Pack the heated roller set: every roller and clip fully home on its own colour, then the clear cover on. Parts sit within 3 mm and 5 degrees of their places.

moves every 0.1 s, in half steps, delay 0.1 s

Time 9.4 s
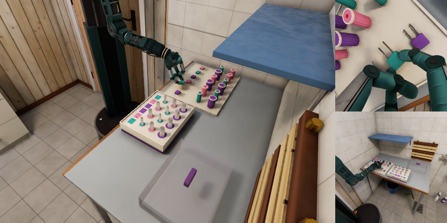C543 R524640462550583473420556522033t500530606i520511653m480511653e430596522

R446470436462454521500
R449478439460452525500
R451484444459452527500
R454486448459450527500
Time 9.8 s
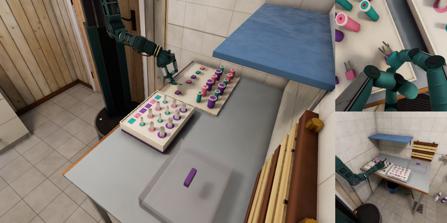C543 R511632447546582466411540476033t500530606i520511653m480511653e431595515

R455486450459450527500
R457484451459450527500
R459486452460450525500
R459488452460450525500
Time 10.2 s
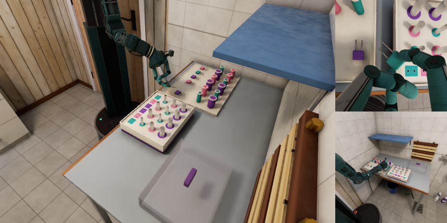C543 R502629436544579458422510438033t500529606i520511653m480511653e432592506

R458488454459450527500
R460486454457452526500
R458486454457452526500
R458486454459450527500
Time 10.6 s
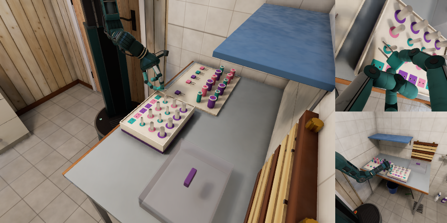C543 R494627427546574452446480418033t500530606i520511653m480511653e432590501

R458486454459450527500
R458484449458450524500
R458486449460450525500
R456486448459452527500
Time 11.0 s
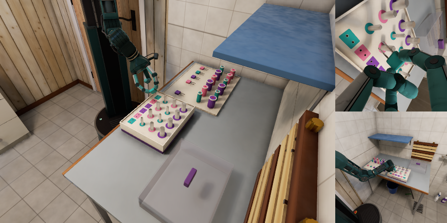C543 R485624417551568448484448416033t500529606i520511653m480511653e432587494

R452484447457452526500
R449484444458452524500
R446490440463454524500
R447494438463458522500
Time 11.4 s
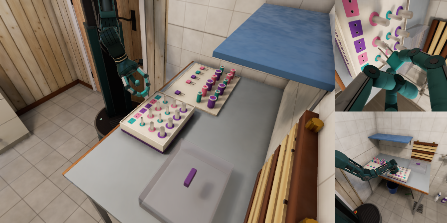C543 R475621406558563448523426437033t500530606i520511653m480511653e430584488

R450504442469464520500
R456514448474470516500
R465528458480478512500
R474540473486484509500
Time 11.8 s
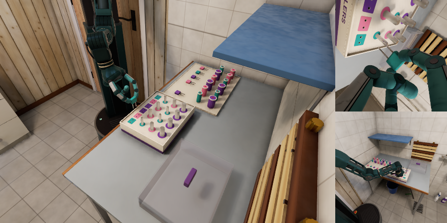C543 R463622392564559451549420467033t500530606i520511653m480511653e426579479

R486548486491492505500
R496548494497496503500
R501536498
R500520500
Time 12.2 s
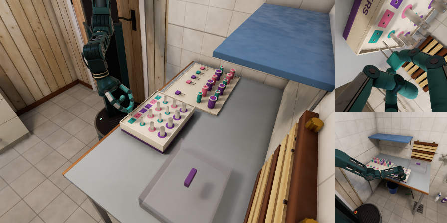C543 R461631390565559452554420474033t500530606i520511653m480511653e425578478

R499510502
hold
hold
hold
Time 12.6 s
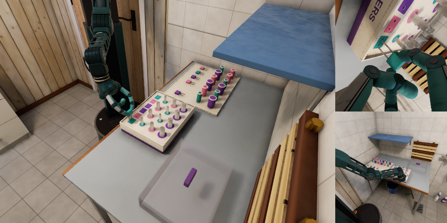C543 R461634390565559452554420474033t500530606i520511653m480511653e425578478

R503500499498500499500
R505502498
R504502500499500497500
R503500499
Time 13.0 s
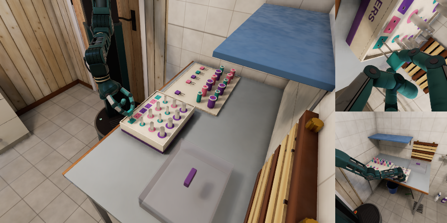C543 R461634389565559452554420475033t500529606i520511653m480511653e426578478

R503502499501500498500
R503502497501498498500
R503504499
R500504500
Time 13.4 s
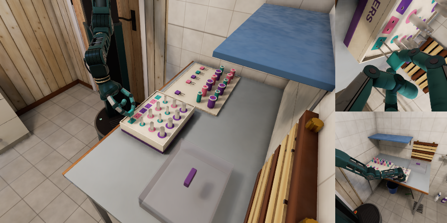C543 R462634389566558452553419475033t500530606i520511653m480511653e426577477

R499506502
R499508502
R500508500
R500508500
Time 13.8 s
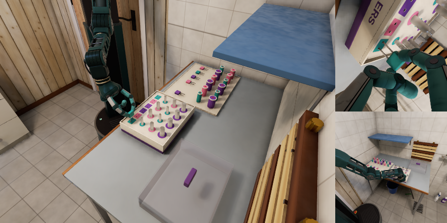C543 R462636389566558452553419475033t500529606i520511653m480511653e425577477

hold
hold
R500500500
hold
hold
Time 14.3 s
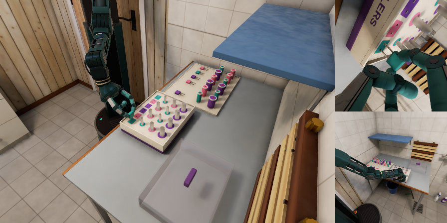C543 R462636389566558452553419475033t500529606i520511653m480511653e425577477

R500506500
R499514497501502498500
R499522497
R500524500
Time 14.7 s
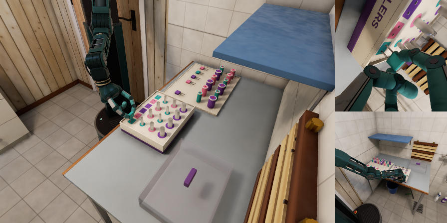C543 R462638389566557452552419475033t500530606i520511653m480511653e425577476

R500520500
R500516500
hold
hold
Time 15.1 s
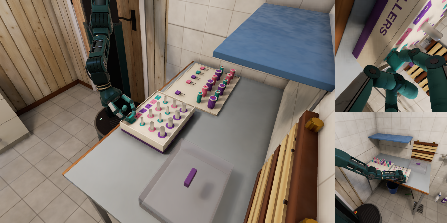C543 R462643389566557452552418474033t500529606i520511653m480511653e426575475

hold
Ri508505499m492505499
Ri507504498m493504498
Ri507504498m493504498
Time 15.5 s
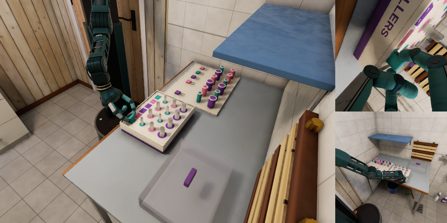C543 R462643389566557452552418474040t500530606i524514651m476514651e426575475

Ri506504500m494504500
Ri502501502m498501502
hold
hold
Ri499499500m501499500
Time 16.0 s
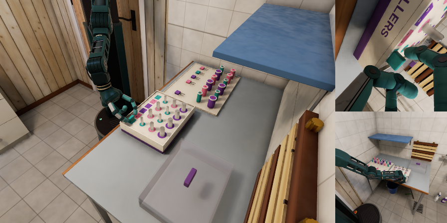C543 R462643389566557452552418474046t500530606i528516652m472516652e426575475

hold
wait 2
R500490500
R502476501
R503458503503502499500
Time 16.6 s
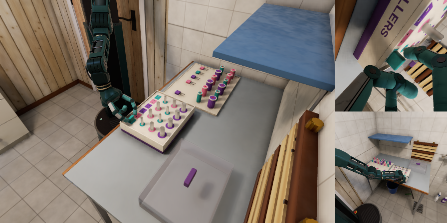C543 R462642389566557452552418474045t500529606i527516652m473516652e426576475

R506446511507508494500
R518448526514518491500
R530462544523526485500
R538476556531536480500
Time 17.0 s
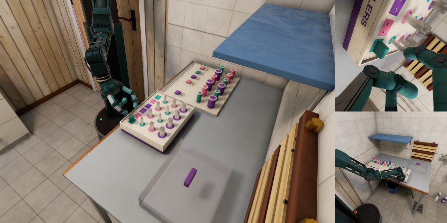C543 R464631393564558450545419464045t500530606i527516652m473516652e426581481

R542486562537542476500
R542494562541546473500
R538500556541548473500
R535504552541548473500
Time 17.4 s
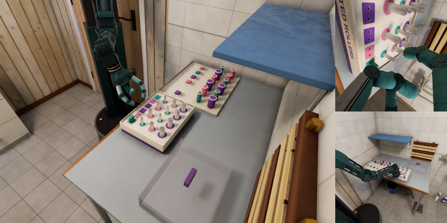C543 R473629405558561447515427433045t500530606i527516652m473516652e428586490

R532504549541548473500
R531502547543550472500
R530502544543550472500
R530502544543548474500
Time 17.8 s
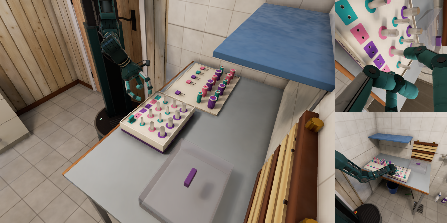C543 R479629414552566446479448417045t500530606i527516652m473516652e429588495

R530502544541548473500
R529502541541550473500
R528504543543550474500
R528504543543548474500
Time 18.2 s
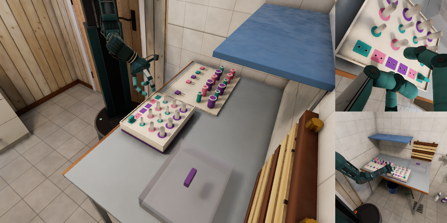C543 R486630425546573450438485423045t500530606i527516652m473516652e428592504

R528502543541548473500
R530502544541550471500
R529502546541550473500
R531504547543550474500
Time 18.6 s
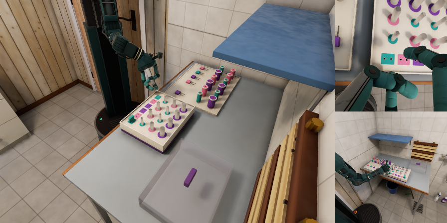C543 R491630433544578456417516446045t500529606i527516652m473516652e427594510

R533504547541548473500
R534506550541548473500
R538510551541548473500
R542514551538546474500
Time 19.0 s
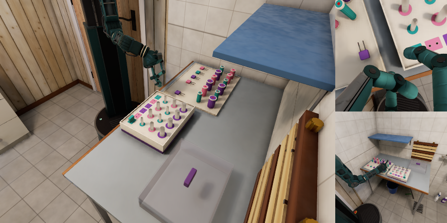C543 R498631443545582464411543487045t500530606i527516652m473516652e426596519

R545520550535542477500
R546526542530536479500
R545534528524528483500
R538538513517520489500
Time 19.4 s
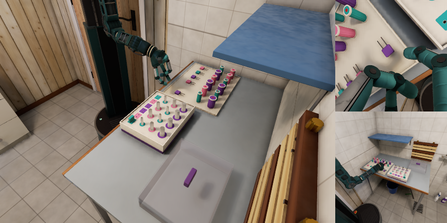C543 R508636453549582471421556526045t500529606i527516652m473516652e424597526

R530536499509512493500
R520528493503506497500
R511518494
R505508498
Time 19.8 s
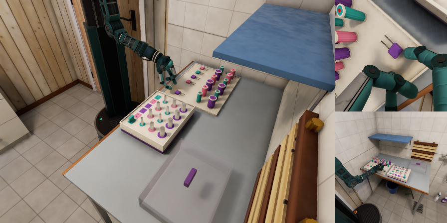C543 R515643454551582473428557539045t500530606i527516652m473516652e427596524

hold
hold
hold
R506512496500502500500
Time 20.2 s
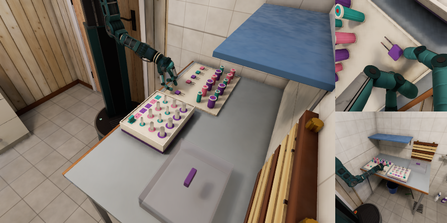C543 R515644454551582473428557539045t500530606i527516652m473516652e428596523

R514522492
R518524492500502500500
R516522493
R510518495
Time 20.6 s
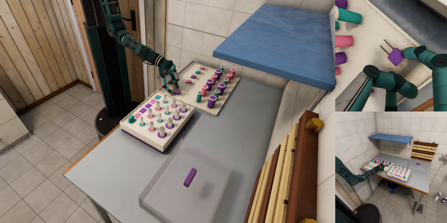C543 R518648453550582472428557540045t500529606i527516652m473516652e430596521

R506512496
hold
hold
hold
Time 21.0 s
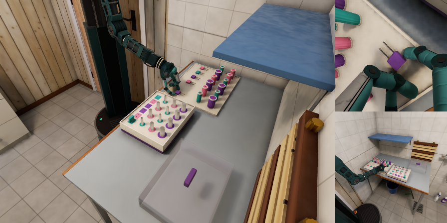C543 R519650452550582472428557540045t500530606i527516652m473516652e432595519

hold
Ri491495500m509495500
hold
Ri490494498m510494498
Ri489493497m511493497
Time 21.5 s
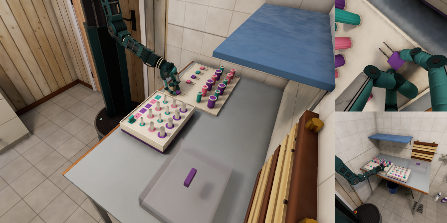C543 R519650452550582472428557540035t500529606i521512653m479512653e432595519

Ri488493495m512493495
hold
hold
hold
Ri489494496m511494496
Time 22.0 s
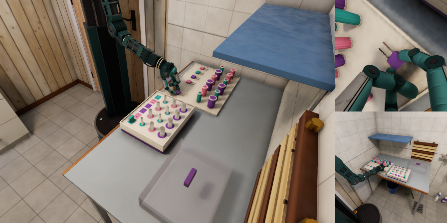C543 R519650452550582472428557540033t500530606i519511653m481511653e432595519

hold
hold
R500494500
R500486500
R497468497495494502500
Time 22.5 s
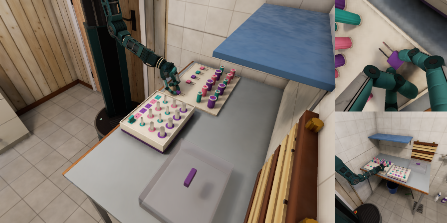C543 R519649452550582472428558540033t500530606i519511653m481511653e431595520

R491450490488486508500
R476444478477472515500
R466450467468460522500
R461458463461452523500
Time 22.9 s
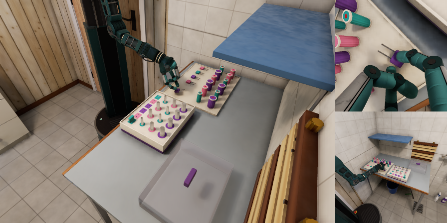C543 R517641450549582470422556527023t500529606i513507651m487507651e430596520

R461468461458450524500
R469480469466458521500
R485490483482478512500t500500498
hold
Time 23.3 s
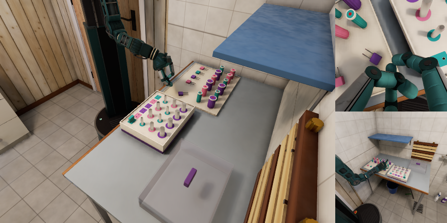C543 R509633442546581463411542482017t500529606i509505649m491505649e430595515

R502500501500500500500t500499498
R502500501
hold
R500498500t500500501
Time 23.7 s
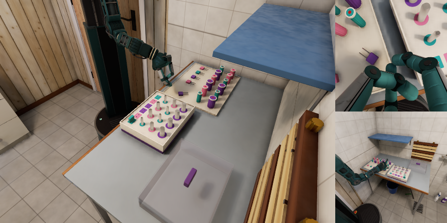C543 R509633442546581462411542481016t500529604i509505649m491505649e430595515

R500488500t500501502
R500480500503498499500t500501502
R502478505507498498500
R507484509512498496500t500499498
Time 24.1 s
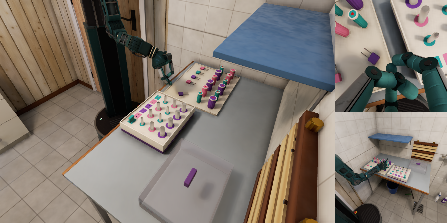C543 R509630442547581465412543481017t500530606i509505649m491505649e430595514

R514500514519496495500t500499497
R517520517526494493500
R521536519533492492500
R523542518538492491500
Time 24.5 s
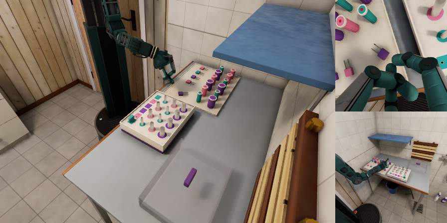C543 R512633446552584482414550486016t500529603i509505649m491505649e432593510

R523542513536492490500t500500501
R522538509529494492500t500500502
R519532505519496495500t500501502
R516524504511498498500t500501502
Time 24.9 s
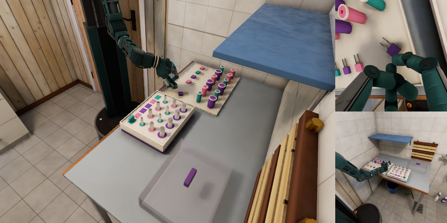C543 R517641449557582501418556493016t500529604i509505649m491505649e436591504

R512518503504498500500
R508512501t500499498
hold
hold
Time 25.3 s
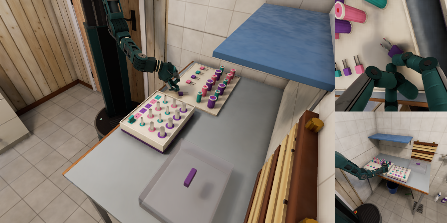C543 R519644449557582504418557494016t500529604i509505649m491505649e439589500

hold
hold
Rt500500501i511507504m489507504
Ri510506503m490506503
Rt500501502i510506502m490506502
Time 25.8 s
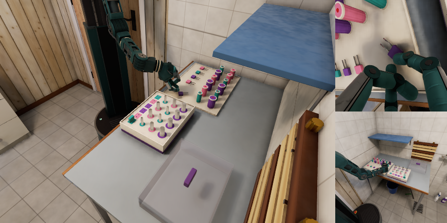C543 R519644449557582504418557494027t500529604i516509652m484509651e439589500

Rt500501502i509505501m491505501
Rt500501501i507504501m493504501
Rt500500498
Rt500499497
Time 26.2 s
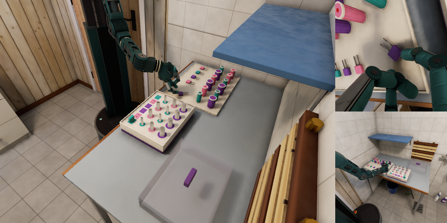C543 R519644449557582504418557494040t500529606i524514652m476514652e439589500

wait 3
Rt500500501
Rt500501502
R502502501
R508512501t500501502
R514520501
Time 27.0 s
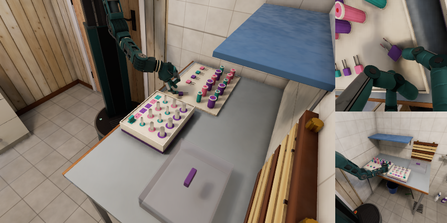C543 R519644449557582504418557494041t500529605i525514653m475514653e439589500

R516524502t500500501
R515522500501502498500
R513518501
R508510501500500500500
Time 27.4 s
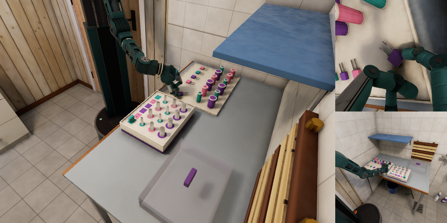C543 R523649449558582504419558495042t500530606i525514653m475514653e442586497

R504506501
R500502500
hold
hold
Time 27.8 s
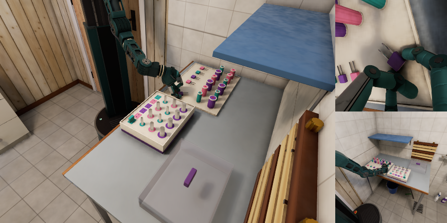C543 R523650450557582504418557495042t500530606i525514653m475514653e443586496

Ri492495500m508495500
Ri489494498m511494498
Ri489493497m511494497
Ri487493495m513493495
Ri487492494m513492494
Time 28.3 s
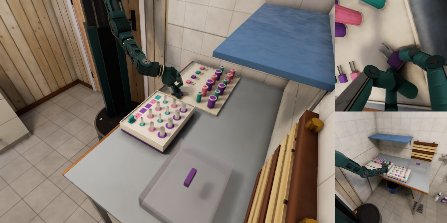C543 R523650449557582504418557495034t500529606i520512653m480512653e443586496

hold
hold
hold
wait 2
R500488500
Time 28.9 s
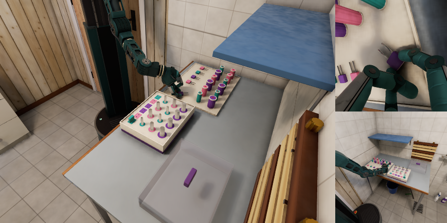C543 R523650449557582504418557495033t500530606i520511653m480511653e443586496

R498474499498498499500
R491456494490492503500
R482444486481482505500
R470442473469470507500
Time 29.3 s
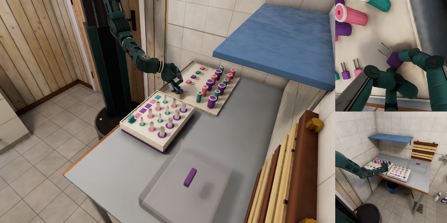C543 R522644449556583502418556489034t500530606i520511653m480511653e441587498

R456452464460458510500
R452464458454452512500
R454472458452450513500
R457480462450450513500
